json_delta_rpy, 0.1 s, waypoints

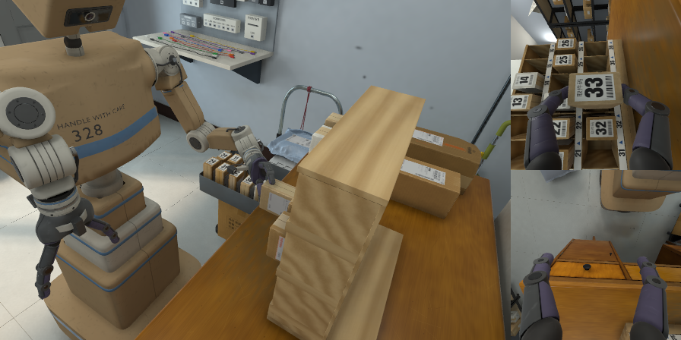R 349 -280 406, 0 0 -100, 0 100 0, 126, tips 0 -74 146, 0 74 147. L 558 100 420, 70 -71 1, 1 0 -100, 67, tips 0 41 146, 0 -43 147. Base. Camera 786 -456 915, -36 73 -58, 86 50 8

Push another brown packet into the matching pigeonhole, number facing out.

{"right": {"position": {"x": 0.0, "y": -0.1, "z": 0.0}, "thumb": {"thumb_x": 0.0, "thumb_y": 0.1, "thumb_z": 0.0}, "index": {"index_x": 0.0, "index_y": -0.1, "index_z": 0.0}}, "left": {"position": {"x": 82.1, "y": -0.4, "z": -4.0}, "rotation": {"roll": 0.4, "pitch": 0.7, "yaw": 0.2}, "grip": 0.43, "thumb": {"thumb_x": 0.0, "thumb_y": -34.5, "thumb_z": -8.7}, "index": {"index_x": 0.0, "index_y": 49.1, "index_z": -16.9}}, "base": {"forward": 0.7, "left": -0.1, "turn_left": 0.0}}
